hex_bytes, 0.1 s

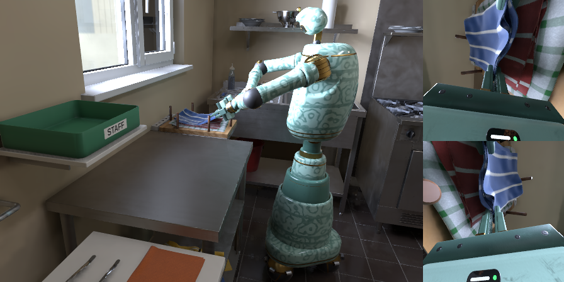R 51 457 1777, -84 53 6, -53 -85 5, 7. L 15 457 1668, -77 53 34, 49 85 -22, 4. Base. Camera 1413, 1 34 94, 100 -3 0

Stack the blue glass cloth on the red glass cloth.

8097DA80C800800800F6680C822810800800800DE6800800800
